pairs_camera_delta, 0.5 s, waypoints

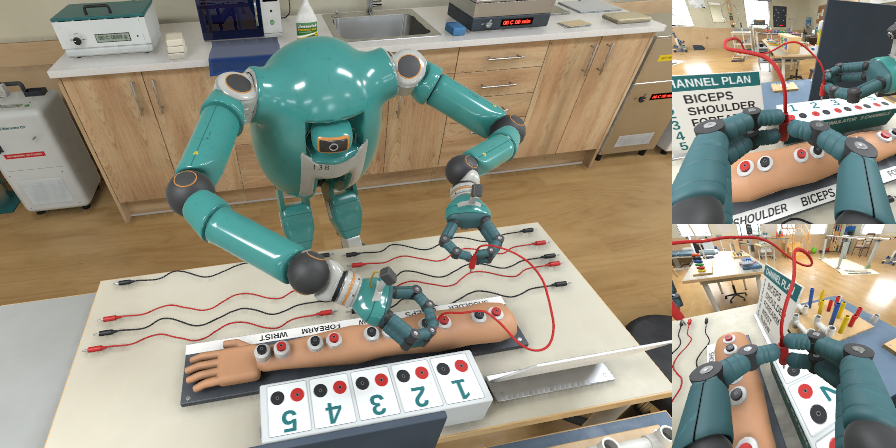R 170 173 690, 92 38 2, -24 62 -75, 4, tips 0 -12 130, 12 8 131, -12 10 131. L 265 70 774, -8 81 -58, -100 -3 9, 4, tips 0 12 130, 12 -8 131, -12 -11 131. Base. Camera 780, -1 -74 -67

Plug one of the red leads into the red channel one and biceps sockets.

R: position x=+57 y=+39 z=+14 rotation rx=+0.1 ry=+3.8 rz=-2.8 grip=-4 thumb thumb_x=+0 thumb_y=+16 thumb_z=-12 index index_x=+0 index_y=-12 index_z=-7 middle middle_x=+0 middle_y=-13 middle_z=-7 | L: position x=+0 y=+0 z=+0 rotation rx=+0.0 ry=+0.0 rz=+0.1 grip=-4 thumb thumb_x=+0 thumb_y=-15 thumb_z=-11 index index_x=+0 index_y=+12 index_z=-7 middle middle_x=+0 middle_y=+14 middle_z=-8 | base forward=+0 left=+0 turn_left=+0.0
